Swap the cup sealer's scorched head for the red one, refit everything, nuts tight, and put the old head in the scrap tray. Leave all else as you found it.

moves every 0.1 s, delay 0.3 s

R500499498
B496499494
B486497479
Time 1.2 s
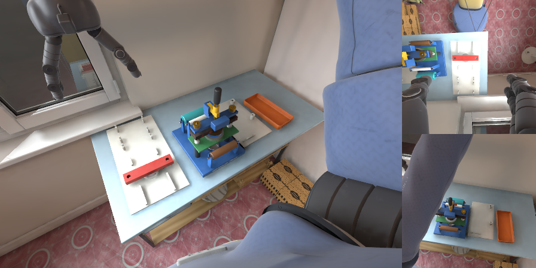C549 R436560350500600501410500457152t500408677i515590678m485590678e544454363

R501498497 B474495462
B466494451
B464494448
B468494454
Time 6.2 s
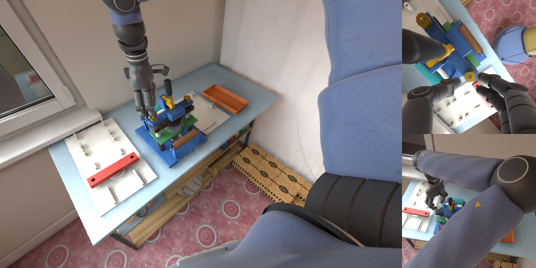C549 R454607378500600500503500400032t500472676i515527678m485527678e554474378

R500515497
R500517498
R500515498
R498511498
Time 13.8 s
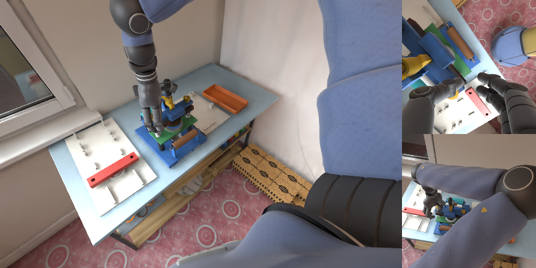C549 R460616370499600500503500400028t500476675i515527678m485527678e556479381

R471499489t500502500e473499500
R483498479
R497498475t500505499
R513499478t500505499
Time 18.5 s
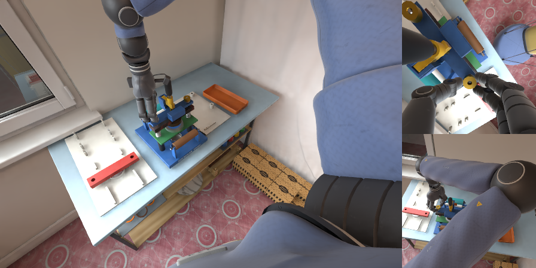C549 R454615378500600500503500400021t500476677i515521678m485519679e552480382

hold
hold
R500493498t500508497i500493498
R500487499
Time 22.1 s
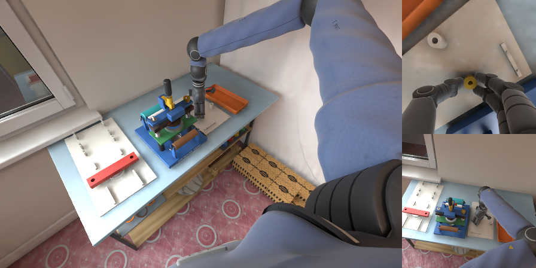C549 R497670438500600500509500400019t500479676i515521678m485519678e583531395

Rt500505499i500496499m500496499
Rt500501500i500499500m500499500
Rt500499500i500502500m500502500
Rt500497500i500503500m500503500
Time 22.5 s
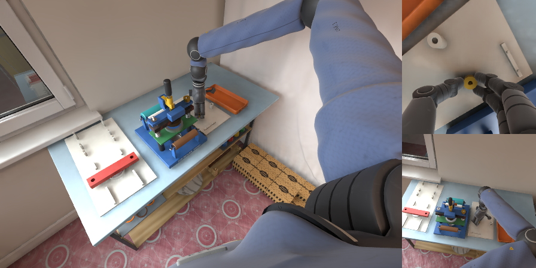C549 R497670438500600500509500400019t500479676i515521678m485519678e583532395

Rt500496500i500504500m500504500
Rt500494500i500505500m500506500
Rt500494500i500503500
Rt500494500i500502500m500503500
hold
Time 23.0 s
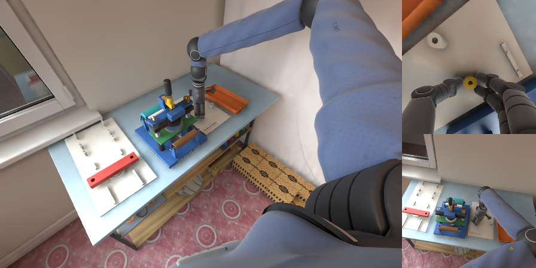C549 R497670438500600500509500400024t500477676i515524678m485523678e583532395

Rt500497500
Ri500501500
hold
R499495499m500499500
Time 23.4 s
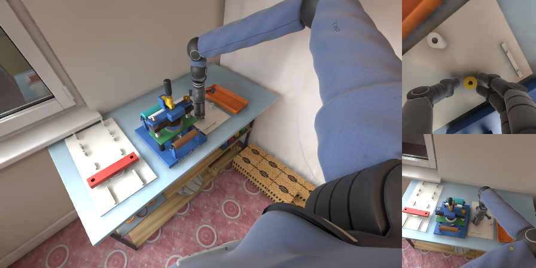C549 R497670438500600500509500400034t500470676i515526678m485527678e583532395

R499489499t500504499i500497499m500496499
R500478498500499500500t500508498i500494498m500494498
R500467497500496500500t500510498i500493498m500493498
R499457495500492500500t500499501i500503501m500503501e504477495
R499449492500487500500e505471493
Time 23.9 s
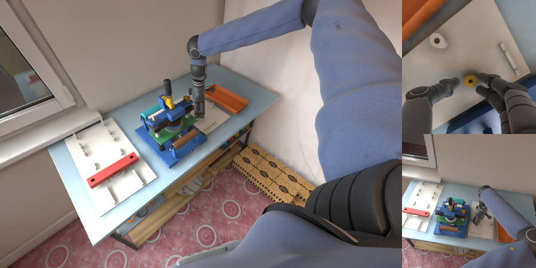C549 R497667438500600500509500400032t500471676i515525678m485525678e584531394

R498446489500484500500e505470492
R498445486500483500500
R497446483500483499500
R496447480500482499500
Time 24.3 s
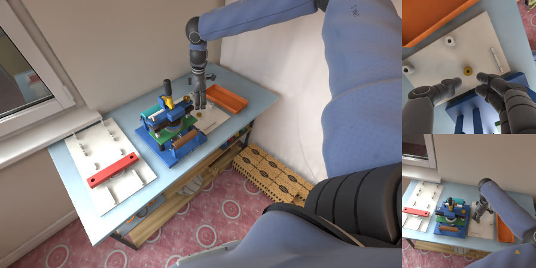C549 R497648435500600500524500403030t500473676i515526678m485525678e587521392

R494450478499482499500e502472490
R492452476499482500500e500473490
R490458474500482500500e499477491
R488465472500481499500
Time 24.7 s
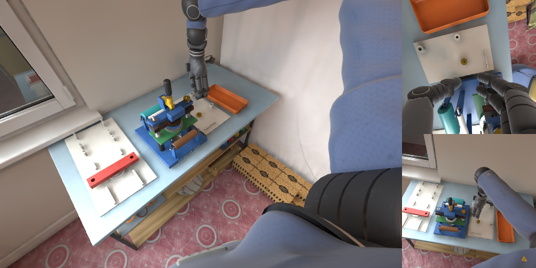C549 R496626428500600501548501412032t500472676i515527678m485526678e591508387

R485475470499481499500
R481487468499482500500
R482496471499487500500
R486499479500494500500
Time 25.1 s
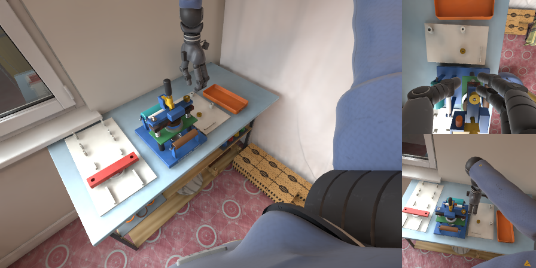C549 R491609418500600501571501429032t500472676i515527678m485526678e591497383

R491501488500498500500
hold
R499499498
hold
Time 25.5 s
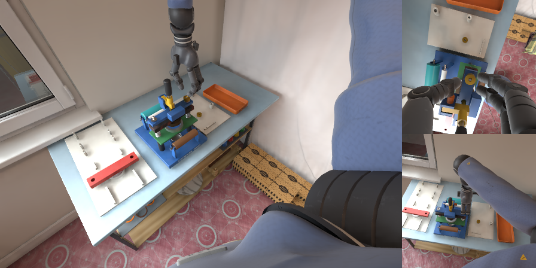C549 R485608407500600501581500441032t500472676i515527678m485526678e587494383

hold
R500502498e500501501
R500507497
R501513497
R501517497
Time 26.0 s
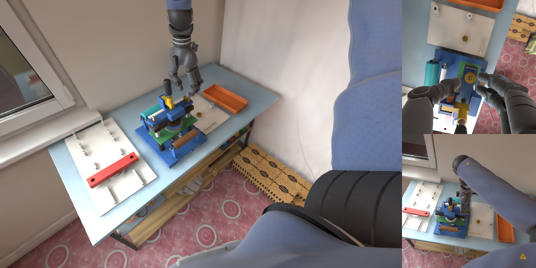C549 R484608407500600500581500441032t500472676i515527678m485526678e587494383

R501514498
R499509497
R492504488
R486500482500500500500
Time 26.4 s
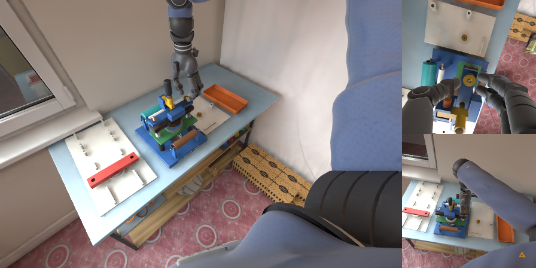C549 R485614406500600500581500441032t500472676i515527678m485526678e586497384

R484498492e487499503
R489499509e489501503
R503499524e502503501
R518499530i500492499e514505498
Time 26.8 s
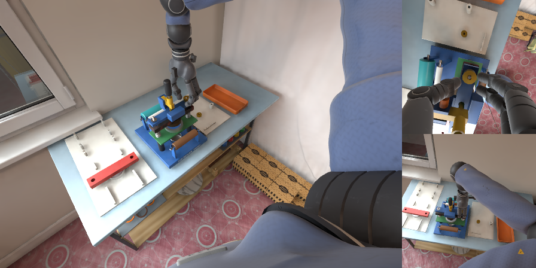C549 R482617402500600500581500441032t500472676i515527678m485526678e584498385

R523499519500500501500i500488498e521505496
R521499505
R514499489i500499499m500491498
R508498479i500501500m500496499
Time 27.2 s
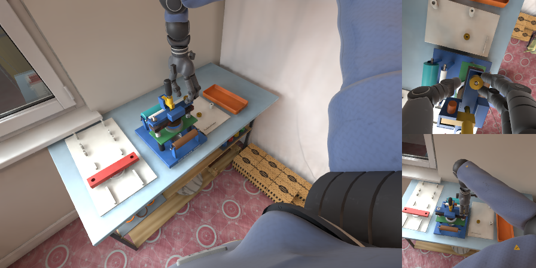C549 R483617410500600499581499441038t500472676i515531679m485535680e584498386

R496497474m500499499
R486498475m500501500
R480499481t500508498
R481499492t500510498e481498505
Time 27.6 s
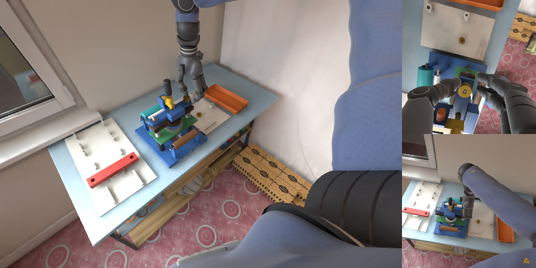C549 R489617407499600500581500441033t500470677i515526678m485526678e591498383

R494499507t500505499
R507500517t500501500
R510500513t500499500
hold
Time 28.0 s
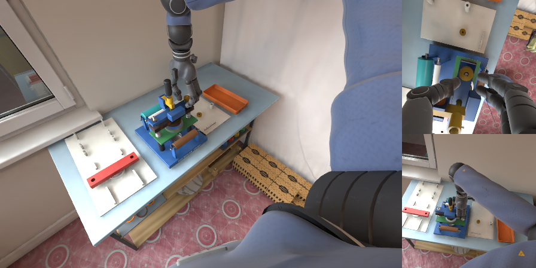C549 R482617401500600500581500441032t500472676i515527678m485527678e585497385

hold
R498497498
hold
hold
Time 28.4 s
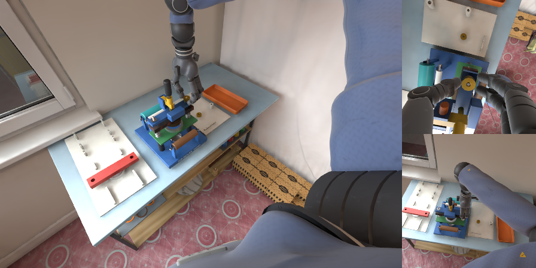C549 R485617406500600499581500441032t500472676i515527678m485527678e586498385

R500499500
R500499500
R500499499
hold
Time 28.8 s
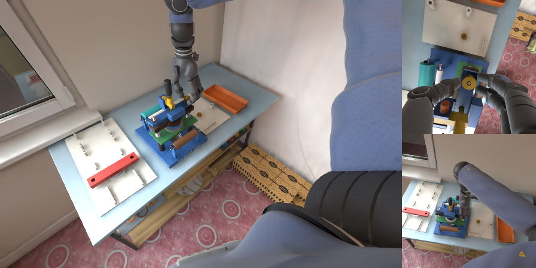C549 R485617406500600500581500441032t500472676i515527678m485527678e587498385

hold
R502499496
R504499492
R502498483
R500498475t500502500
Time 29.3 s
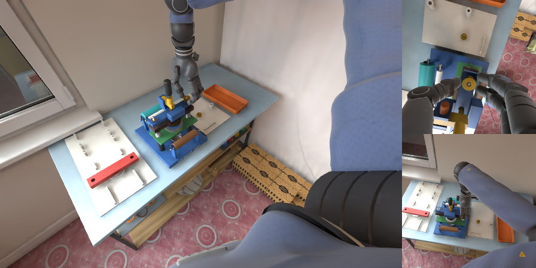C549 R485617406500600500581500441032t500472676i515527678m485527678e587498385

R507499474500500499500e507499497
R517499480t500507499
R525499494t500508499
R527499508t500508498
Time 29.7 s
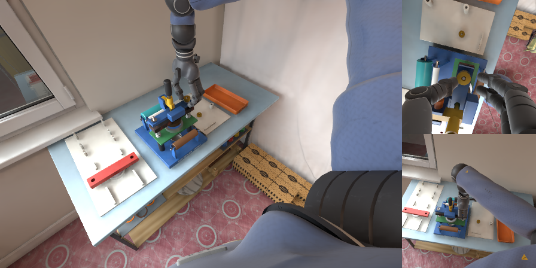C549 R486617400499600500581501441038t500466677i515527678m485527678e589498384

R520500522t500504499
R507500527t500499500
R491499522e488499504
R481498514t500496501e480496506
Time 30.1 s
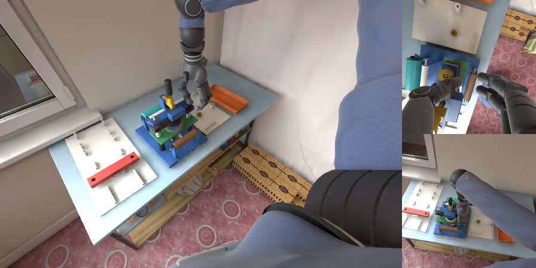C549 R494616398500600500581500442028t500476676i515527678m485527678e597499382

R476498501
R475498489t500494502
R481498476t500497501
R491498470
